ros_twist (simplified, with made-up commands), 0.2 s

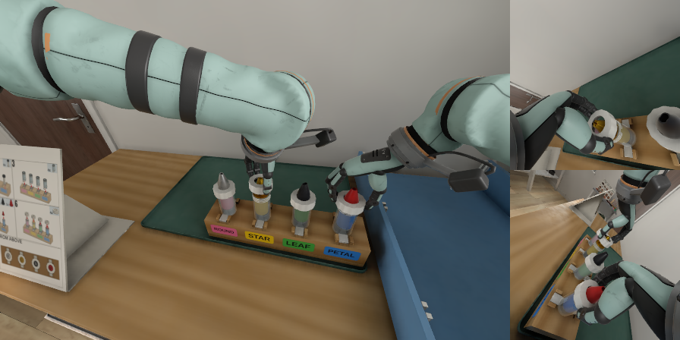R 513 -79 1012, 0 0 -100, 26 96 0, 44, tips 12 11 104, 17 68 105, 3 67 105. L 516 99 1032, 0 0 -100, -82 -58 0, 43, tips 13 -12 104, 17 -68 105, 4 -67 105. Base. Head 14 21. Camera 222 22 1275, 79 23 -57, 24 -97 -6

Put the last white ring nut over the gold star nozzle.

right_twist: {linear: {x: 0.000, y: 0.000, z: 0.000}, angular: {x: 0.00, y: 0.00, z: 0.00}}
right_gripper: {position: 0.029}
right_thumb: {thumb_x: 0.000, thumb_y: 0.000, thumb_z: 0.000}
right_index: {index_x: 0.000, index_y: 0.000, index_z: 0.000}
right_middle: {middle_x: 0.000, middle_y: 0.000, middle_z: 0.000}
left_twist: {linear: {x: 0.000, y: 0.001, z: -0.041}, angular: {x: 0.00, y: 0.00, z: 0.00}}
left_gripper: {position: 0.028}
left_thumb: {thumb_x: 0.000, thumb_y: 0.000, thumb_z: 0.000}
left_index: {index_x: 0.000, index_y: 0.000, index_z: 0.000}
left_middle: {middle_x: 0.000, middle_y: 0.000, middle_z: 0.000}
cmd_vel: {linear: {x: 0.000, y: 0.000}, angular: {z: 0.00}}
head: {pan: 0.00, tilt: 0.00}
